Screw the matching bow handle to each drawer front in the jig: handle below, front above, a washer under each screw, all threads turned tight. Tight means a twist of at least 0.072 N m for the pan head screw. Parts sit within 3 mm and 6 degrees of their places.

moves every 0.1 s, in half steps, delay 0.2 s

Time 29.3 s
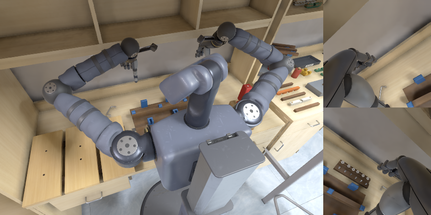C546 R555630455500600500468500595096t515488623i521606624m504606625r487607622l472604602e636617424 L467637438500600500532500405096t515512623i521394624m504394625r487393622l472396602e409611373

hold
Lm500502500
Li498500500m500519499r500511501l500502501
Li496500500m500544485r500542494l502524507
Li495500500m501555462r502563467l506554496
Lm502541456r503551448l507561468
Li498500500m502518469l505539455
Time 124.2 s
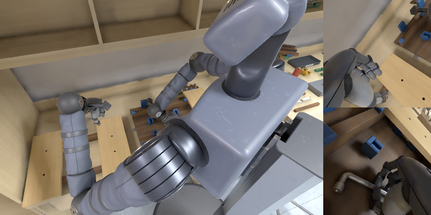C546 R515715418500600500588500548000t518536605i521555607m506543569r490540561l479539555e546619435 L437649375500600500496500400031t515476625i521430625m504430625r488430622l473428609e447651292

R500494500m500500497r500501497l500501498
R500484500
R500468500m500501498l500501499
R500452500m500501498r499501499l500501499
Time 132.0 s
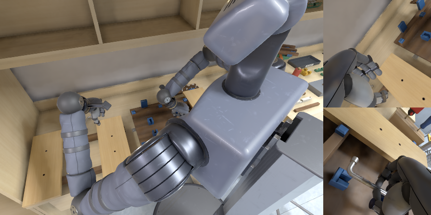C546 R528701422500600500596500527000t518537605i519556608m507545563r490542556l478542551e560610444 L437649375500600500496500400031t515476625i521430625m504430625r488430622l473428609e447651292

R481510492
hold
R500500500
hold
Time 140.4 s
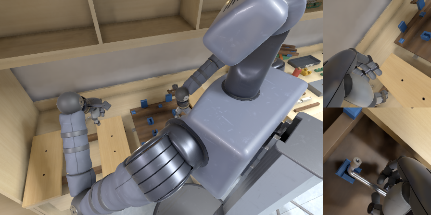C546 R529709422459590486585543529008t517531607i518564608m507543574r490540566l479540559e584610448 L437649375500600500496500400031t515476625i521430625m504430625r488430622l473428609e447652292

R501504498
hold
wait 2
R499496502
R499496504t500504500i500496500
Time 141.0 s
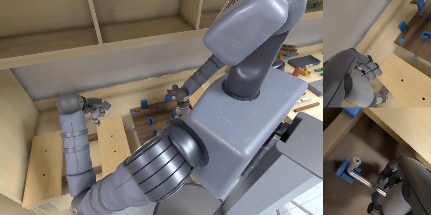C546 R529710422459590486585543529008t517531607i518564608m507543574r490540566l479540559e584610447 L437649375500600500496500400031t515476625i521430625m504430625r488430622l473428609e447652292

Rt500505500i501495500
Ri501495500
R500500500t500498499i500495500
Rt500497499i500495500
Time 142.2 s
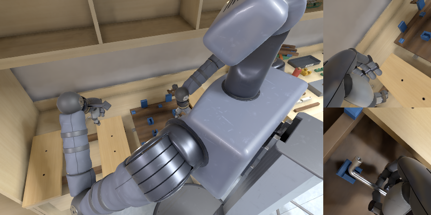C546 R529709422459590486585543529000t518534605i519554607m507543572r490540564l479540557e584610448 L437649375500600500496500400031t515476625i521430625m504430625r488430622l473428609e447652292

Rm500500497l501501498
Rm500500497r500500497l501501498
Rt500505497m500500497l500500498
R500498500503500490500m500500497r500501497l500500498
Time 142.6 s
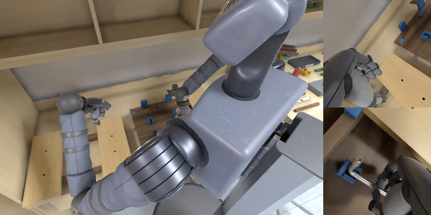C546 R529709422459590486585543529000t518534606i519554608m507544568r490540561l479540555e584610448 L437649375500600500496500400031t515476625i521430625m504430625r488430622l473428609e447652292

R500498500506500479500
R498498499508500473500m500501497l500501498
R498498499510500472500
R498498499510500472500r499501499
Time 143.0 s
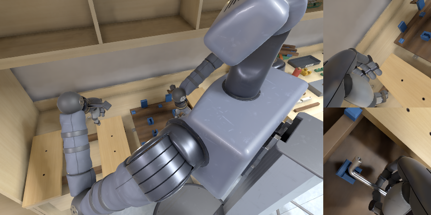C546 R529709423468594489589534530000t518535606i519554608m507544565r490541558l479541552e580610447 L437649375500600500496500400031t515476625i521430625m504430625r488430622l473428609e447652292

R498498499510500472500
R498498499511500470500
R499498498511500470500r500501499
R499500498509500469500
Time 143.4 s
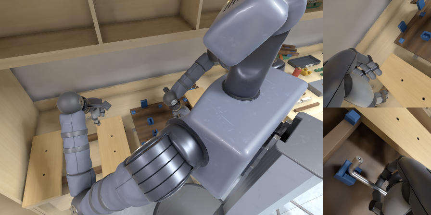C546 R530709423491600497594509532000t518535606i519554608m507545563r490542557l478542551e565613445 L437649375500600500496500400031t515476625i521430625m504430625r488430622l473428609e447652292

R498500499508500471500
R498500499510500474500
R498500499509500478500
hold
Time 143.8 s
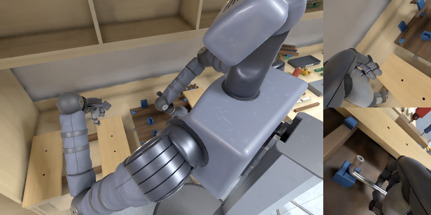C546 R530709423512599504594487532000t518535606i519554608m507545563r490542556l478542551e554616440 L437649375500600500496500400031t515476625i521430625m504430625r488430622l473428609e447651292

R498500499501500496500
hold
R501500498
R501500498501500498500
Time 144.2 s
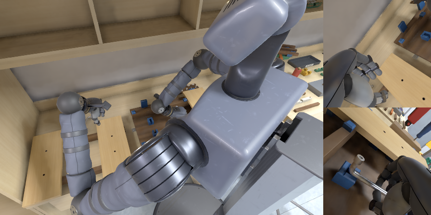C546 R530709423518598506593481532000t517535605i519555608m507545563r490542556l478542551e551617438 L437649375500600500496500400031t515476625i521430625m504430625r488430622l473428609e447652292

R500500500503500488500
R500502500508500479500
R500502500509500476500
R501500498509500478500
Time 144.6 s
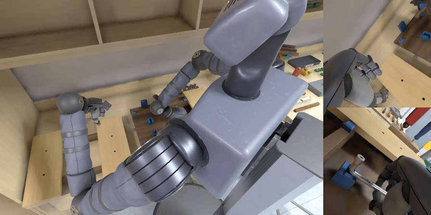C546 R531709423523597507592476531000t517535605i519555608m507545563r490542556l478542551e549618437 L437649375500600500496500400031t515476625i521430625m504430625r488430622l473428609e447652292

R502504499504498485500
R502508501502498492500
R502510501500500500500
R500510500498500508500
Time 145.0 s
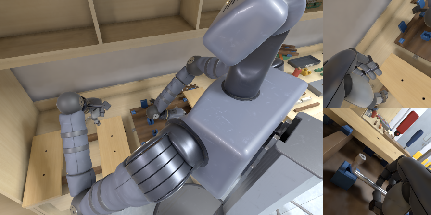C546 R531710423537592512587461530000t518535605i519555608m507545563r490542556l478542551e543623432 L437649375500600500496500400031t515476625i521430625m504430625r488430622l473428609e447652292

R500512500496500515500t500504499i502492495
R500510500494500519500t500503499i501494496
R500506500496500513500t500501500i500498499
Rt500500499i499501500
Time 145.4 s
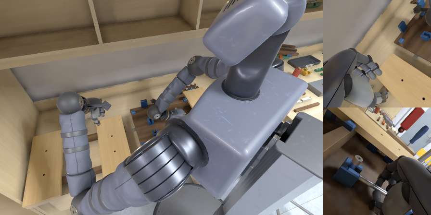C546 R531713423528595510590470531000t518535606i519554608m507545563r490542556l478542551e546622434 L437649375500600500496500400031t515476625i521430625m504430625r488430622l473428609e447652292

Rt500498499i500502500
Rt500497500i500503500
Rt500495501i500504500
Rt500496500i499506499m500499505r500500503l500500503
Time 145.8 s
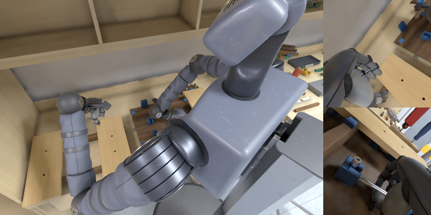C546 R531713423526596509591472531002t518533606i518557609m507545563r490542556l478542551e547622434 L437649375500600500496500400031t515476625i521430625m504430625r488430622l473428609e447652292

Rt500501500m500499506r500499504l500499503
Rt500502500m499500507r500498507l501497504
Rm499500506r500499504l501498505
Rm500500505r500500504l500500503
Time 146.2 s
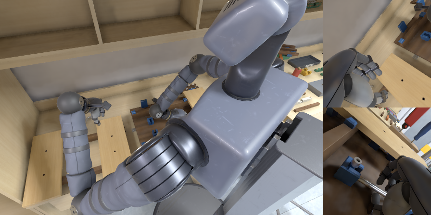C546 R531713423526596509591472531007t517531606i518563608m507544569r490541560l478540554e547622434 L437649375500600500496500400031t515476625i521430625m504430625r488430622l473428609e447652292

Rm500500502r500500502l500500503
Rm500500502r500500502
Rt500498500i500502500r500500502 L499498498502498501500
R498492499r500500502l500500501 L492484491510494503500
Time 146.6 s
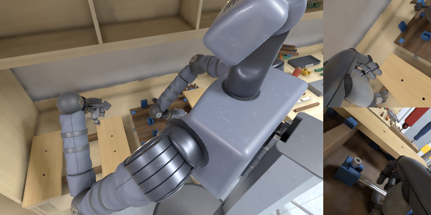C546 R531713423526596509591472531007t517531606i518563608m506543573r490541564l478539558e547622434 L437649375500600500496500400031t515476625i521430625m504430625r488430622l473428609e447652292

R496480499t500498500r500499501 L485466481518488503500
R499464498 L477448470528480504500
R501450498 L471438464538474507500
R500432500 L467432461541470508500
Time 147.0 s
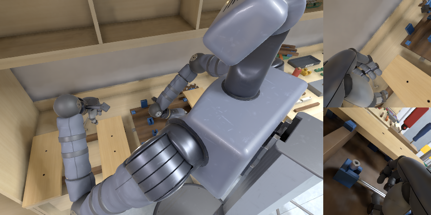C546 R530710423526596509591472531010t518529606i518565608m506543574r490540566l478539559e547620435 L435644373498600509502509400031t515476625i521430625m504430625r488430622l473428609e447652289

R500416500e507440525 L467430461541470508500e538524469
R495402494498490499500e494416521 L469432464540472507500e542526483
R492394491496478501500e485406514 L470438466538474507500
R486390483494466500500e479396506 L477450472532478505500
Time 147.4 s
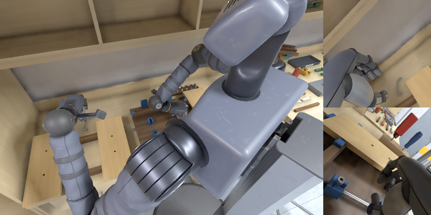C546 R530692423525596510590473534010t518529606i518565608m506543574r490540566l478539559e548607440 L427628365486591540523542412031t515476625i521430625m504430625r488430622l473428609e456657280

R483390478494458500500e471384494 L483464478522484504500e518512501
R482392476492454500500e473382486 L491482489512492503500e511506499
R481392478492452500500e485382481
R481392478491452502500e495384476
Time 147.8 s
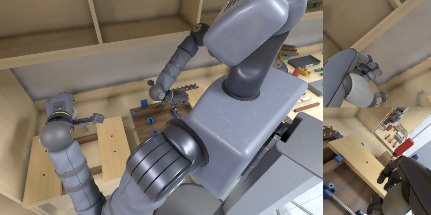C546 R527671419522597512579476556010t518529606i518565608m506543574r490540566l478539559e544589441 L423619361478582552531557424031t515476625i521430625m504430625r488430622l473428609e460660280

R481392478491452502500e503380468
R483392478493452502500e516382465
R482392476493452502500e532384461
R482392476491452502500e549390462
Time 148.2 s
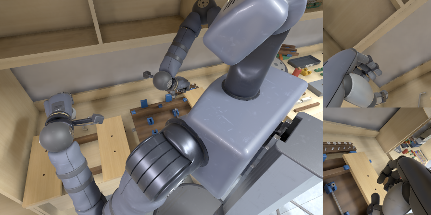C546 R523648415516598512554481582010t518529606i518565608m506543574r490540566l478539559e543564436 L423619361478582553531558424031t515476625i521430625m504430625r488430622l473428609e461660279

R481392478491452502500e564410473
R481392480491452502500e575430480 L502498501
R483392480491452502500e585430473
R483392478493450502500e591442474
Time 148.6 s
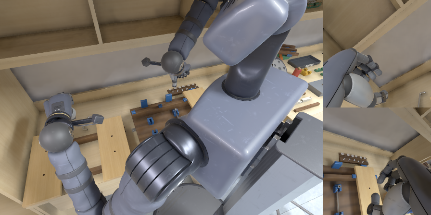C546 R519625409510599511522487597010t518529606i518565608m506543574r490540566l478539559e553541428 L422619361478582553531558424031t515476625i521430625m504430625r488430622l473428609e461660279

R481392478493450502500e589464488
R481392478491452502500e581486501
R481392480491452502500e574496505
R480394482491450502500e563504506
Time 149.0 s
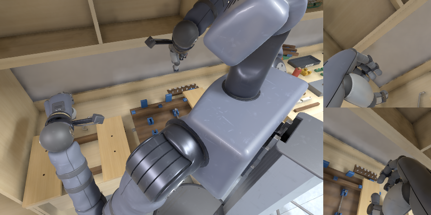C546 R514599404504600508482493598010t518529606i518565608m506543574r490540566l478539559e576529424 L423619361478582553531558424031t515476625i521430625m504430625r488430622l473428609e461660279

R481392480493450502500e550506506
R481394480493452502500e538506505
R483400480493456502500
R486420483494464500500
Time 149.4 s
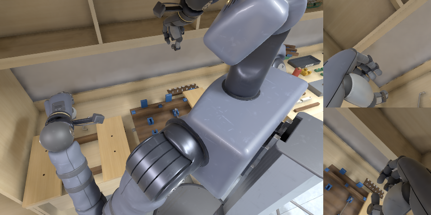C546 R510576400501600503449498586010t518529606i518565608m506543574r490540566l478539559e587529426 L423619361478582553531558424031t515476625i521430625m504430625r488430622l473428609e461660279

R489442488496472501500
R493470496498484501500
R498490499
hold
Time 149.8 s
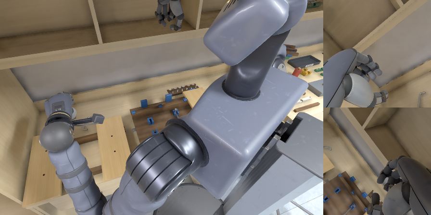C546 R507563397500600500433500574010t518529606i518565608m506543574r490540566l478539559e588530426 L423619361478582553531558424031t515476625i521430625m504430625r488430622l473428609e461660279

hold
R500502500 L500502500
R500510500e503506497 L500508500e499510502
R500520500e503518497 L500518500e498520501
R500528500e501530498 L500528500e498530501
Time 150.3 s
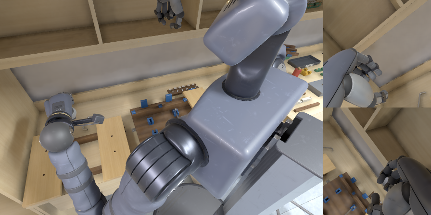C546 R507563397500600500432500574010t518529606i518565608m506543574r490540566l478539559e588530426 L423619361478582553531558424031t515476625i521430625m504430625r488430622l473428609e461660279

R500536500e500538500 L500536500e498538499
R500546500e499544502 L500546500e502544499
R500554500e499546504 L500554500e509548496
R500550500e499544502 L500552500e509546496
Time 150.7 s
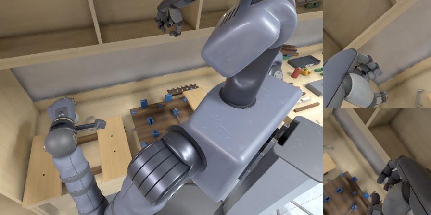C546 R507571397500600500432500574010t518529606i518565608m506543574r490540566l478539559e589539426 L423628361478582553531558424031t515476625i521430625m504430625r488430622l473428609e461669279

R500544500e500542500 L500544500e502542499
R500540500e500542500 L500540500e498540501
R500542500e500542500 L500540500e498542501
R500544500e500542500 L500542500e500542500
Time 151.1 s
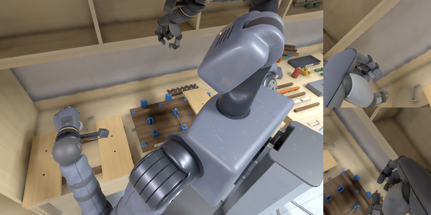C546 R507582397500600500432500574010t518529606i518565608m506543574r490540566l478539559e589548427 L423638361478582553531557424031t515476625i521430625m504430625r488430622l473428609e462678279

R500540500e500542500 L500540500e500542500
R500540500e500542500 L500542500e500542500
R501540498e500542500 L500540500e498542501
R501542498e500542500 L500542500e500542500
